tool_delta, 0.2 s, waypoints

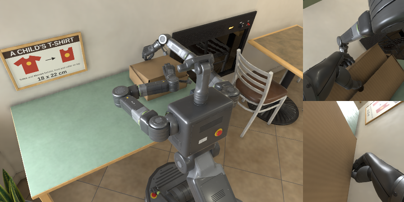R 17 1057 1470, -8 95 30, -97 0 -25, 0, tips 14 42 124, 21 53 125, 4 49 125, -12 51 122, -27 53 109. L 164 1006 1253, -5 79 61, 6 62 -78, 64, tips 15 -7 125, 21 -86 125, 4 -86 125, -13 -87 122, -28 -88 109. Base. Camera 1157, 3 71 70, 100 -4 0

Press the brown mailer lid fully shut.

R500500500t501506498i500497499m500499500r500501500l500500500 L499501501501500500497t499498500i500501500m500500500r500503500l500503500 B500500500
